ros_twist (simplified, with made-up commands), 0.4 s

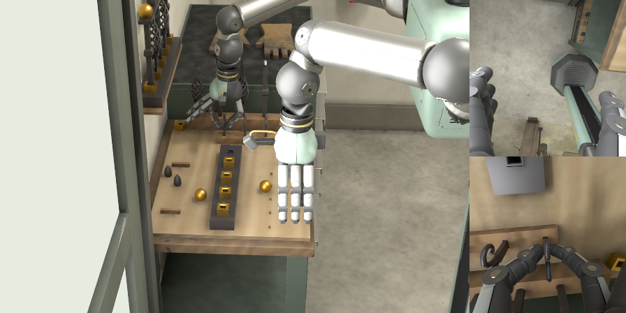R 576 -383 930, 7 1 -100, 100 -2 7, 3, tips 0 -13 145, 23 102 129, 0 8 148, -23 102 129. L 408 338 1183, 0 0 -100, 0 -100 0, 126, tips 0 76 145, 23 -74 147, 0 -74 147, -23 -74 147. Base. Camera 479 1578 2025, 3 -85 -52, -100 -3 -1

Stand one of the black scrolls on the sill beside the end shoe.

right_twist: {linear: {x: 0.000, y: -0.002, z: 0.028}, angular: {x: 0.00, y: 0.00, z: 0.00}}
right_gripper: {position: 0.000}
right_thumb: {thumb_x: 0.000, thumb_y: 0.043, thumb_z: -0.027}
right_index: {index_x: 0.000, index_y: -0.020, index_z: 0.014}
right_middle: {middle_x: 0.000, middle_y: -0.068, middle_z: -0.050}
right_ring: {ring_x: 0.000, ring_y: -0.015, ring_z: 0.013}
left_twist: {linear: {x: 0.000, y: 0.000, z: 0.000}, angular: {x: 0.00, y: 0.00, z: 0.00}}
left_gripper: {position: 0.126}
left_thumb: {thumb_x: 0.000, thumb_y: 0.000, thumb_z: 0.000}
left_index: {index_x: 0.000, index_y: 0.000, index_z: 0.000}
left_middle: {middle_x: 0.000, middle_y: 0.000, middle_z: 0.000}
left_ring: {ring_x: 0.000, ring_y: 0.000, ring_z: 0.000}
cmd_vel: {linear: {x: 0.000, y: 0.000}, angular: {z: 0.000}}
